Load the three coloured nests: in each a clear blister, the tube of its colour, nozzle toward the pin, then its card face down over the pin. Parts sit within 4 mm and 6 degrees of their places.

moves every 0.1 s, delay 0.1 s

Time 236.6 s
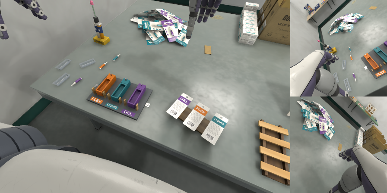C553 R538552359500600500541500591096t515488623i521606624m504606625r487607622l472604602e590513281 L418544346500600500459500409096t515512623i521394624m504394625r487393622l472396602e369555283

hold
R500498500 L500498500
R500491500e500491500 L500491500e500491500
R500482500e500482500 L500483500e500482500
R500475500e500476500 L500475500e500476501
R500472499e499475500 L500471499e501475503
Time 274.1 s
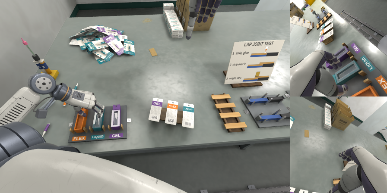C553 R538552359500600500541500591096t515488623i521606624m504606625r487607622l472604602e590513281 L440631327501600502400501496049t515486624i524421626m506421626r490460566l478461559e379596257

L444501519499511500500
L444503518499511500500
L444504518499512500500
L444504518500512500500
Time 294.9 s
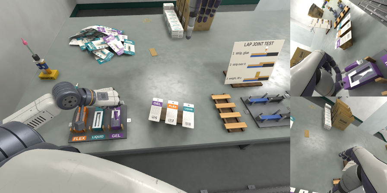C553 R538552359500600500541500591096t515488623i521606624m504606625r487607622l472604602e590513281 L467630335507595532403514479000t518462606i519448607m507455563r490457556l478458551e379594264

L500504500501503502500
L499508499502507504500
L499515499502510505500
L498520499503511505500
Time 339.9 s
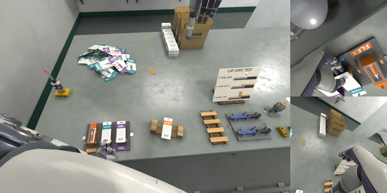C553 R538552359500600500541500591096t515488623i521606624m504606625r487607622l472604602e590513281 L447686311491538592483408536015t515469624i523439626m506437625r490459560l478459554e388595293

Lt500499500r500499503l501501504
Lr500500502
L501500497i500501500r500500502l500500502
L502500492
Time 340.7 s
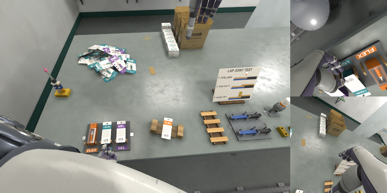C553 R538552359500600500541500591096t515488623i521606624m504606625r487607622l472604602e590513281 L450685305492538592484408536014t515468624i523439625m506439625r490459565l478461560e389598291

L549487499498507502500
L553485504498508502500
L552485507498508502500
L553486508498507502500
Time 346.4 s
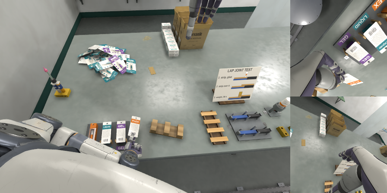C553 R538552359500600500541500591096t515488623i521606624m504606625r487607622l472604602e590513281 L481669314508526596502403525000t514462625i523451625m507447625r490459558l478459552e411612300

L444498496497495500500
L445497497497495500500
L445497496496495501500
L445498495496495500500
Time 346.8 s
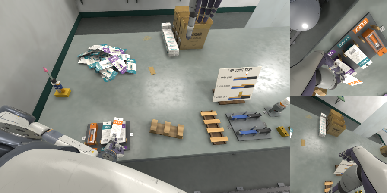C553 R538552359500600500541500591096t515488623i521606624m504606625r487607622l472604602e590513281 L459668312502530595500405530000t514462625i523451625m507447625r490459558l478459552e394599299

L445498495496495500500
L446498496496495500500
L449497496496496500500t503490497i501499500r499499499
L459498497497497500500
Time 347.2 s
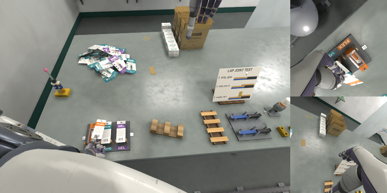C553 R538552359500600500541500591096t515488623i521606624m504606625r487607622l472604602e590513281 L437667310495535593498406535000t514462625i523451625m507447625r490459558l478459552e382582296

L471499498498498500500
L485500499
hold
L500500500
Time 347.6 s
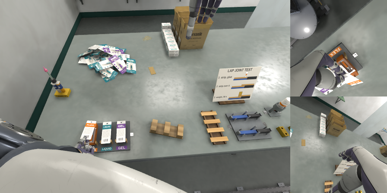C553 R538552359500600500541500591096t515488623i521606624m504606625r487607622l472604602e590513281 L427667309493537592497407537000t515462625i524451625m507447625r490458557l478459552e377571295

hold
hold
L500505501500498497500
L500511502500497494500
L499516502500497493500
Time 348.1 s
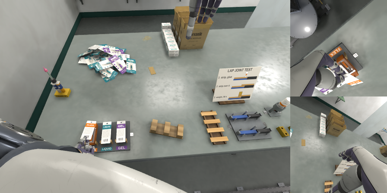C553 R538552359500600500541500591096t515488623i521606624m504606625r487607622l472604602e590513281 L427668310493538592494407537000t515462625i524451625m507447625r490458557l478459552e377571295

L499518502501498493500
L500519501
L500518500
L500518498500500499500
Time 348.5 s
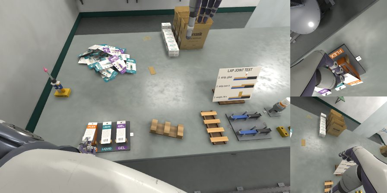C553 R538552359500600500541500591096t515488623i521606624m504606625r487607622l472604602e590513281 L426675310493537593487408536000t515462625i524451625m507447625r490458557l478459552e378574294

L500518497
L500517497
L500515498
L500513499
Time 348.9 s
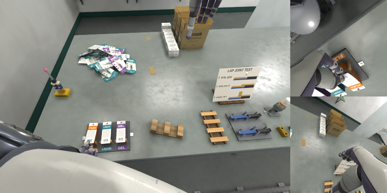C553 R538552359500600500541500591096t515488623i521606624m504606625r487607622l472604602e590513281 L426682310493537593486408536000t515462625i524451625m507447625r490458557l478459552e379579294

L501510499
L500506500
hold
hold
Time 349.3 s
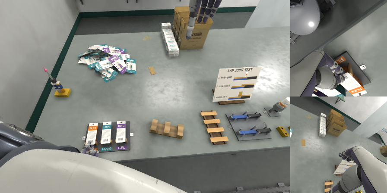C553 R538552359500600500541500591096t515488623i521606624m504606625r487607622l472604602e590513281 L426685309494537593486408536000t515462625i524450625m507448625r490458557l478459552e381582293

L500500500
hold
Lt501495498m500502499
Lt499500500m500501500
Lt500502500i500498501m500498500
Lt500504500i501492502m500495500
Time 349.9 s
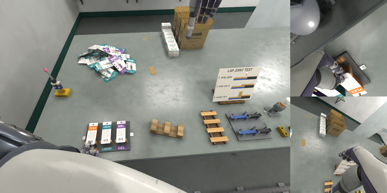C553 R538552359500600500541500591096t515488623i521606624m504606625r487607622l472604602e590513281 L426685309494537593486408536000t515463625i524451625m507448625r490458557l478459552e381582293

Lt501507500i500486501m500490500r500500502l500500502
Lt501507499i500487499m500493500
Lt500502500i500492499r500502506l501502505
Li500497499
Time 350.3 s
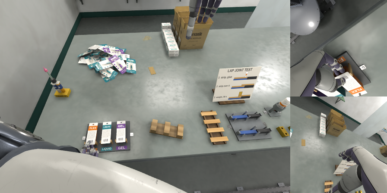C553 R538552359500600500541500591096t515488623i521606624m504606625r487607622l472604602e590513281 L427685309494537593486408536014t515469625i524441626m507439625r490458559l478459554e381582293

Lt500498500r500500504l500500503
Li500501500r500500502l500500502
L500500497r500500502l500500502
L501500492
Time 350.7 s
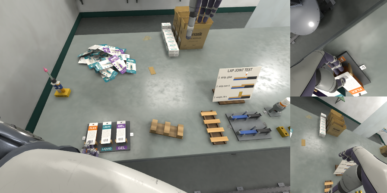C553 R538552359500600500541500591096t515488623i521606624m504606625r487607622l472604602e590513281 L427685309494537593486408536015t515468624i524438625m507439625r490459564l478460558e381582293

L503497485r500500502
L505491478e501502499
L505479477m499500500
L504464481
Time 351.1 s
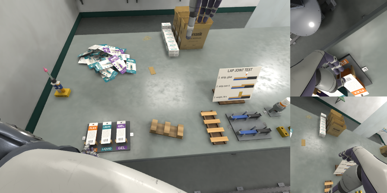C553 R538552359500600500541500591096t515488623i521606624m504606625r487607622l472604602e590513281 L427684304493537592486408536014t515468624i524438626m507439625r490460566l478461559e381583292

L502459488
L501466494
L501480498
L500491500
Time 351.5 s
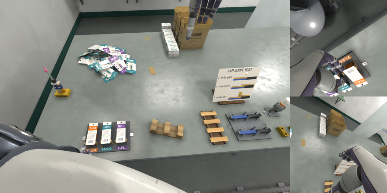C553 R538552359500600500541500591096t515488623i521606624m504606625r487607622l472604602e590513281 L428670298493538592486408537014t515468624i524438626m506439625r490459566l478461559e377576292

hold
hold
hold
hold
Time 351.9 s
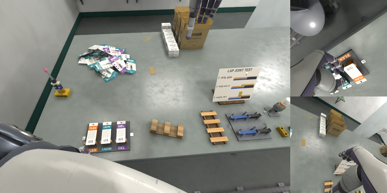C553 R538552359500600500541500591096t515488623i521606624m504606625r487607622l472604602e590513281 L429668298494537593486408536014t515468624i524438626m506439625r490459566l478461559e377575292

hold
hold
hold
hold
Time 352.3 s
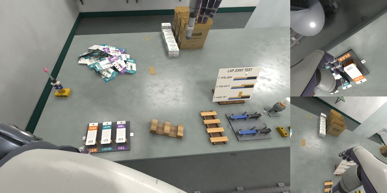C553 R538552359500600500541500591096t515488623i521606624m504606625r487607622l472604602e590513281 L429668298494537593486408536014t515468624i524438626m506439625r490459566l478461559e377575292

hold
hold
hold
hold
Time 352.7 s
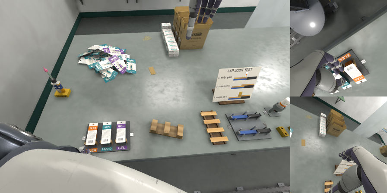C553 R538552359500600500541500591096t515488623i521606624m504606625r487607622l472604602e590513281 L429668298494537593486408536014t515468624i524438626m506439625r490459566l478461559e377575292

done
